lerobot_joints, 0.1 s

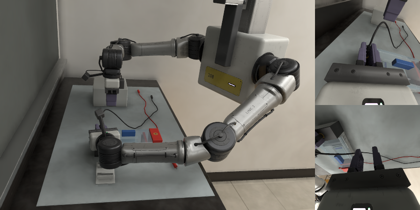R joints 79 38 -77 102 83 -97 86, 526 -168 141, 0 1 -100, -39 -92 -1, 26. L joints 60 10 -63 47 141 -70 86, 621 -50 91, -22 -97 -8, -97 22 0, 11. Torso joints 370. Base. Camera 958 737 573, -54 -74 -40, -83 55 10
{"right_j1.pos": 79.0, "right_j2.pos": 38.3, "right_j3.pos": -77.2, "right_j4.pos": 102.5, "right_j5.pos": 83.0, "right_j6.pos": -97.2, "right_j7.pos": 85.6, "right_grip.pos": 28, "left_j1.pos": 60.3, "left_j2.pos": 9.5, "left_j3.pos": -62.8, "left_j4.pos": 47.2, "left_j5.pos": 141.3, "left_j6.pos": -70.3, "left_j7.pos": 86.0, "left_grip.pos": 12, "t1.pos": 370.5, "forward.pos": 0.0, "left.pos": 0.0, "turn_left.pos": 0.0}

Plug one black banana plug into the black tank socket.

{"right_j1.pos": 79.1, "right_j2.pos": 38.2, "right_j3.pos": -77.1, "right_j4.pos": 102.5, "right_j5.pos": 83.1, "right_j6.pos": -97.3, "right_j7.pos": 85.7, "right_grip.pos": 28, "left_j1.pos": 60.6, "left_j2.pos": 9.5, "left_j3.pos": -62.8, "left_j4.pos": 47.0, "left_j5.pos": 140.8, "left_j6.pos": -70.5, "left_j7.pos": 86.4, "left_grip.pos": 26, "t1.pos": 369.6, "forward.pos": 0.0, "left.pos": 0.1, "turn_left.pos": 0.0}
